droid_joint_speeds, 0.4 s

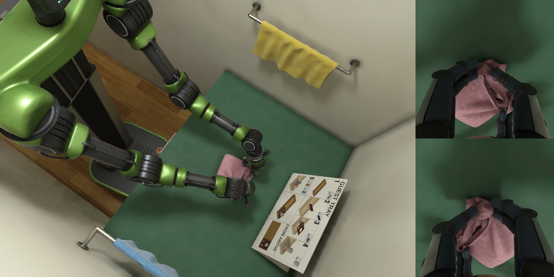R joints -15 34 53 18 -50 152, 699 -32 842, 0 0 -100, -81 -59 0, 23, tips 0 -21 146, 12 19 147, -12 19 147. L joints -8 30 58 21 -53 146, 698 103 842, 0 0 -100, 82 -57 0, 23, tips 0 21 146, 12 -19 147, -12 -19 147. Torso joints 678. Base. Camera 537 -327 2170, -6 34 -94, 91 40 9

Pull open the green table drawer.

[0.01, 0.06, -0.11, 0.02, 0.04, -0.03, 0.74, 0.000, -0.007, 0.001, 0.000, 0.007, 0.001, 0.000, 0.004, 0.001, 0.01, 0.06, -0.10, 0.02, 0.03, -0.03, 0.74, 0.000, 0.005, 0.001, 0.000, -0.005, 0.000, 0.000, -0.007, 0.001, 0.000, 0.000, 0.000, 0.000]
